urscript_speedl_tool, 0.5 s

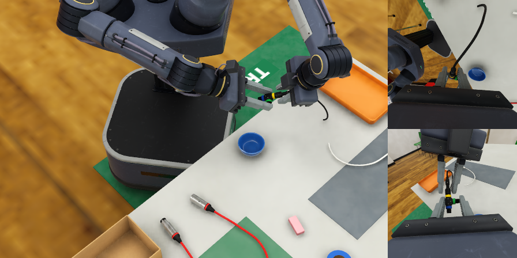R 131 1163 978, 88 47 1, -5 11 -99, 35. L 170 1155 985, -37 86 35, 8 41 -91, 25. Camera 1284, -3 79 61, 100 4 0

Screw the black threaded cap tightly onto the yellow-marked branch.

speedl(in_tool([0.000, -0.001, 0.000, 0.00, 0.00, 0.00]), a=5) # right
rq_move(211) # right
speedl(in_tool([0.000, -0.001, -0.001, 0.00, 0.01, -0.01]), a=5) # left
rq_move(255) # left
